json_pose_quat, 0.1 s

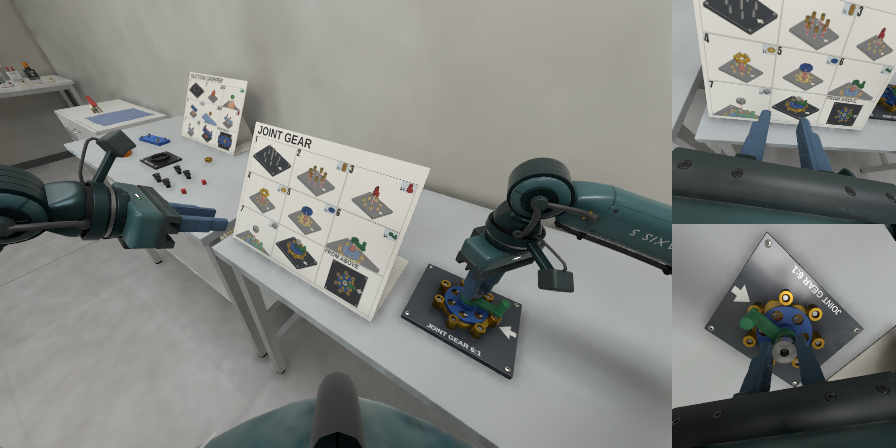R 374 -249 930, -1 0 -100, -32 95 0, 27. L 430 208 1044, 61 -55 -57, -67 -74 0, 32. Base. Camera 114 1 1297, 77 0 -64, 1 -100 0
{"right": {"position": [0.374, -0.249, 0.930], "rotation": [0.004, 0.163, -0.987, -0.001], "gripper": 0.027}, "left": {"position": [0.430, 0.208, 1.044], "rotation": [0.168, 0.828, -0.317, 0.432], "gripper": 0.032}, "base": [0.000, 0.000, 0.000]}

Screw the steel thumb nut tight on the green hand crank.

{"right": {"position": [0.375, -0.250, 0.930], "rotation": [0.004, -0.056, -0.998, -0.002], "gripper": 0.000}}
